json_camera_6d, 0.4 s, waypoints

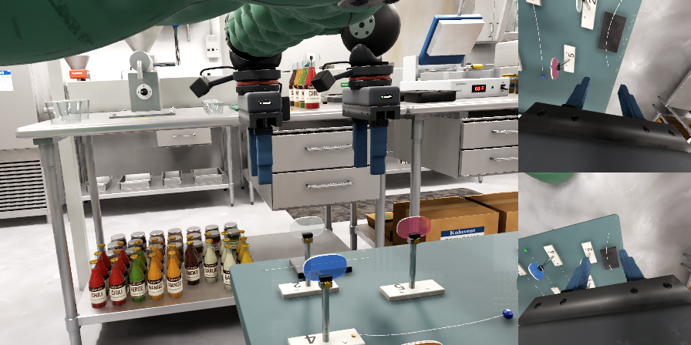R 3 -1 649, 4 98 20, -18 -19 96, 52. L 176 -15 679, 4 98 20, -18 -19 96, 52. Camera 1004, -4 -98 -21
{"right": {"position": [0.003, -0.001, 0.649], "rotation": [-0.983, 0.079, -0.168, -0.180, -0.192, 0.965], "gripper": 0.052}, "left": {"position": [0.176, -0.015, 0.679], "rotation": [-0.982, 0.079, -0.169, -0.181, -0.194, 0.964], "gripper": 0.052}}

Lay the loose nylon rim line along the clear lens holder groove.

{"right": {"position": [0.007, 0.020, 0.657], "rotation": [-0.995, 0.065, -0.070, -0.082, -0.203, 0.976], "gripper": 0.026}, "left": {"position": [0.175, 0.007, 0.686], "rotation": [-0.967, 0.093, -0.239, -0.252, -0.186, 0.950], "gripper": 0.026}}
